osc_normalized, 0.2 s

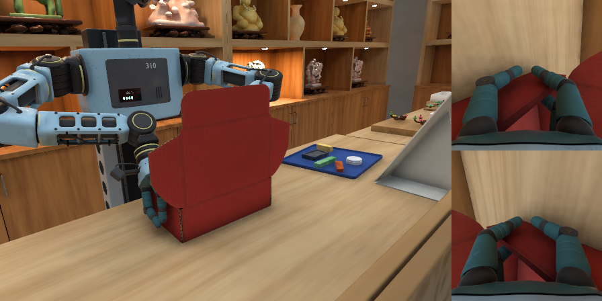R 515 -133 37, 68 -9 -73, -74 -9 -67, 12, tips 18 -14 131, 19 15 131, -19 15 131, -19 -14 131. L 516 116 38, 68 19 -71, 74 -15 66, 13, tips 19 15 131, 19 -15 131, -19 -11 130, -19 15 131. Base. Camera 1047 -365 342, -77 57 -28, 60 80 -4

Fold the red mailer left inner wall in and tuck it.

[0.000, 0.000, 0.000, 0.000, 0.000, 0.000, 0.77, 0.000, 0.000, 0.000, 0.000, 0.000, 0.000, 0.000, 0.000, 0.000, 0.000, 0.000, 0.000, -0.002, -0.012, -0.012, -0.074, -0.035, -0.007, 0.76, 0.000, 0.000, 0.000, 0.000, 0.000, 0.000, 0.000, -0.008, 0.003, 0.000, 0.000, 0.000, 0.000, 0.000, 0.000]
